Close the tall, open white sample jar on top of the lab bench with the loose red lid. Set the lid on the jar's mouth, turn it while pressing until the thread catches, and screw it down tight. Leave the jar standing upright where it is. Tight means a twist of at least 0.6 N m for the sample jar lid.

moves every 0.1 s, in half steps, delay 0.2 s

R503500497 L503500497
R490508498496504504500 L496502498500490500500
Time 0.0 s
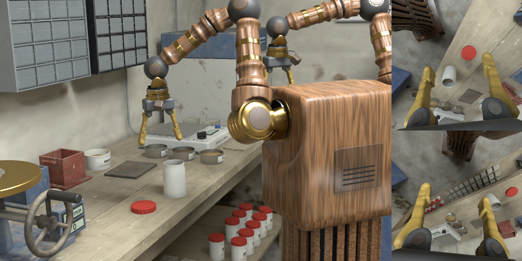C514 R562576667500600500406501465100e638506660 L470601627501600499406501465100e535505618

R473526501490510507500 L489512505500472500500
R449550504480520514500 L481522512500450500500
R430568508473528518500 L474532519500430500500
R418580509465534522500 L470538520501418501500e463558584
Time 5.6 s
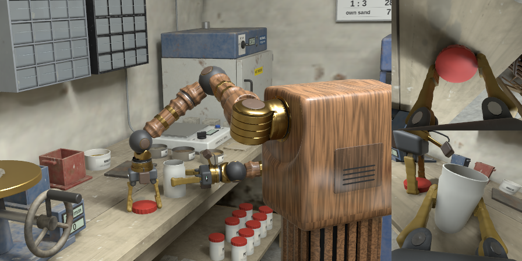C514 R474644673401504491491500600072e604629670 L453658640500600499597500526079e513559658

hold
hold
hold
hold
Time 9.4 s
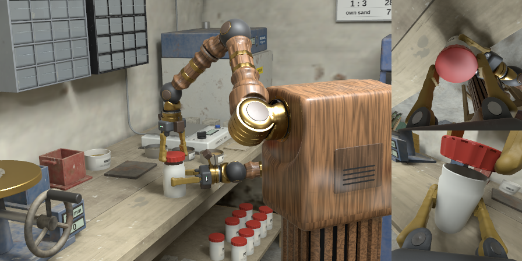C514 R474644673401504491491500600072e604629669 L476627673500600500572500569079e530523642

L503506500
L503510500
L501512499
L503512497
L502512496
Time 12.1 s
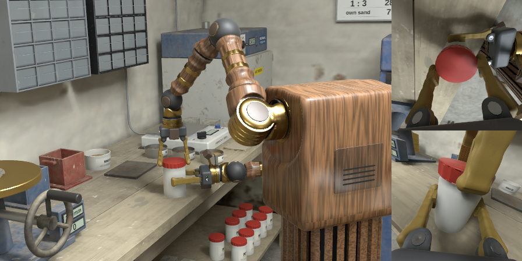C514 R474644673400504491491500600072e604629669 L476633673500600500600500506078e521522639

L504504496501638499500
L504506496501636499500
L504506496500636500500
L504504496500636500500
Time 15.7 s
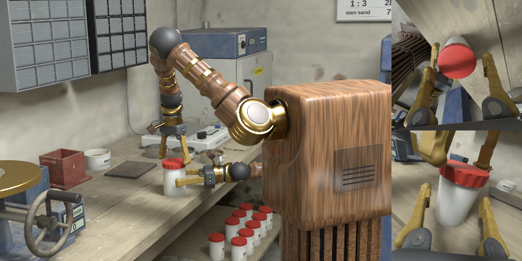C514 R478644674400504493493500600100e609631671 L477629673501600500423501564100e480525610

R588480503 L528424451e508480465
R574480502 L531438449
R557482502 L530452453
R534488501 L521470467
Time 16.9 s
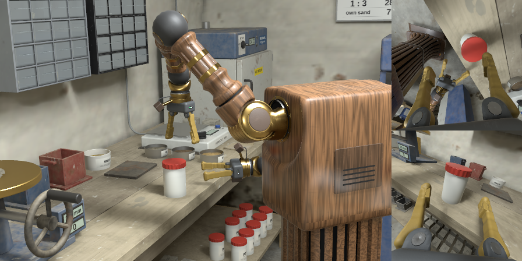C514 R500640676400504493493500600100e631633682 L485610662501600500423500564100e484516592

hold
hold
hold
hold
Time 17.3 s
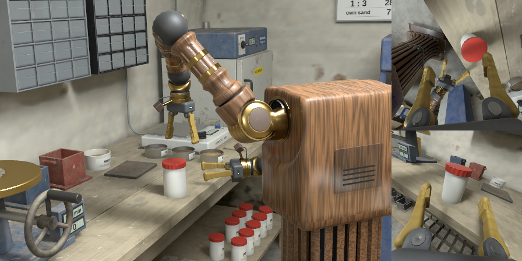C514 R500640676400504493493500600100e631633682 L485610662501600500423501564100e484516592

done
